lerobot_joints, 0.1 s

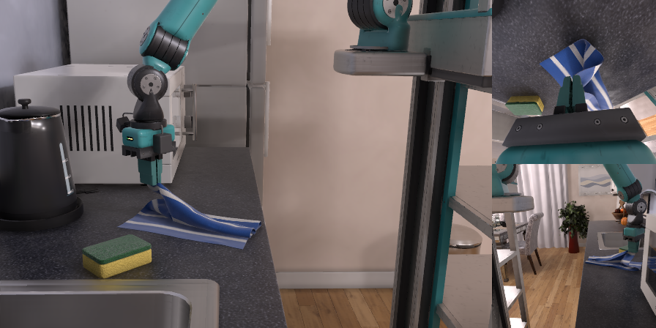R joints -19 68 85 0 27 58, 714 65 88, 0 0 -100, -63 -77 0, 2. Torso joints 917. Camera 566 1057 369, -4 -97 -25, -100 4 1
{"j1.pos": -18.8, "j2.pos": 67.8, "j3.pos": 85.0, "j4.pos": 0.0, "j5.pos": 27.3, "j6.pos": 58.2, "grip.pos": 2, "t1.pos": 916.8}

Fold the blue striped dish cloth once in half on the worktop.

{"j1.pos": -19.8, "j2.pos": 72.1, "j3.pos": 77.4, "j4.pos": 0.1, "j5.pos": 29.9, "j6.pos": 51.6, "grip.pos": 0, "t1.pos": 916.8}
